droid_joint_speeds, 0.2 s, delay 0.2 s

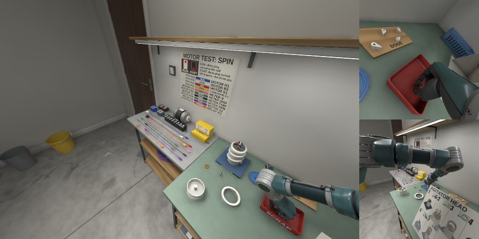R joints 76 70 -119 97 61 -83 159, 363 -466 19, 0 0 -100, -49 -87 0, 2, tips 15 34 124, 16 59 126, 7 44 66, -10 41 58, -22 41 53. Torso joints 769. Base. Head 0 35. Camera 140 -5 708, 82 0 -58, 0 -100 0

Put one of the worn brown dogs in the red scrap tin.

[0.00, 0.00, 0.00, 0.00, 0.00, 0.00, 0.00, 0.93, -0.001, -0.010, 0.002, -0.005, 0.010, 0.000, 0.000, 0.000, 0.000, 0.000, 0.000, 0.000, 0.000, 0.000, 0.000, 0.000, 0.000, 0.000, 0.00, 0.00, 0.00]
